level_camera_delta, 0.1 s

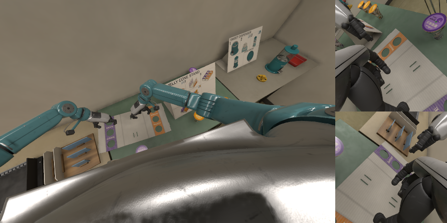R -153 613 297, 13 99 4, -94 14 -31, 41, tips 15 8 118, 15 86 119, 6 44 74. L -351 613 233, -13 99 -4, -94 -14 -31, 42, tips 15 -7 118, 15 -85 118, 6 -43 74. Base. Head -18 62. Camera 814, 0 88 47, 100 0 0

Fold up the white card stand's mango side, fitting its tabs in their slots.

R500526500500500500501t500499500i500500500m500500500 L500527500500500500501t499500501i500500500m500500500 B500500500
